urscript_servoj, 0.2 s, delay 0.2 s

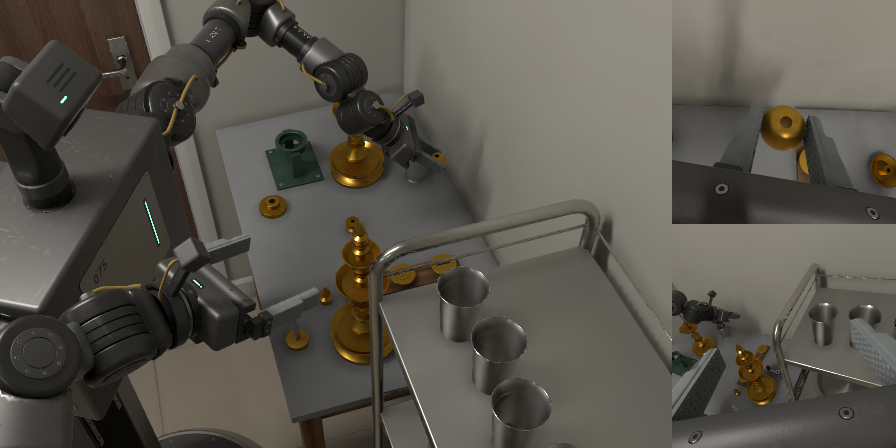R joints 115 47 -50 144 -64 1 -31, 392 -88 1432, 51 79 -35, 85 -53 5, 110. L joints 37 90 -62 116 -24 -39 -66, 490 581 1008, 70 24 -68, 32 -95 0, 36. Torso joints 828. Base. Camera 626 -593 2112, -20 64 -74, 97 24 -5
servoj([2.0064, 0.8265, -0.8765, 2.5111, -1.1144, 0.0127, -0.5472]) # right
rq_move(0) # right
servoj([0.6466, 1.5632, -1.0834, 2.0266, -0.4164, -0.6733, -1.1585]) # left
rq_move(172) # left
set_torso([0.828])
set_base([0.000, 0.000, 0.0000])

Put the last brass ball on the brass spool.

servoj([2.0071, 0.8277, -0.8760, 2.5122, -1.1144, 0.0137, -0.5462]) # right
servoj([0.6591, 1.8255, -1.0759, 2.1433, -0.4610, -0.6028, -0.9806]) # left
rq_move(255) # left
set_base([0.000, 0.000, -0.0001])
